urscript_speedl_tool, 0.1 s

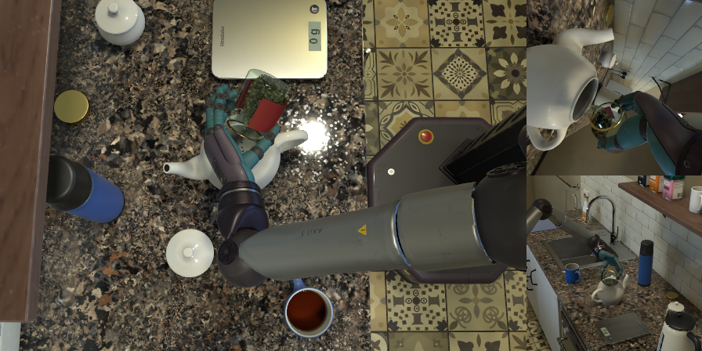R -21 843 242, 51 36 78, -84 4 54, 68, tips 20 11 128, 25 94 127, 1 94 131, -13 107 122, -28 104 102. Camera 1022, -1 98 18, 100 1 0

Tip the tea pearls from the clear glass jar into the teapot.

speedl(in_tool([0.002, 0.001, -0.014, 0.02, -0.36, 0.01]), a=5)
rq_move(115)
set_thumb([0.000, 0.000, 0.000])
set_index([0.000, 0.000, 0.000])
set_middle([0.000, 0.000, 0.000])
set_ring([0.000, 0.000, 0.000])
set_little([0.000, 0.000, 0.000])
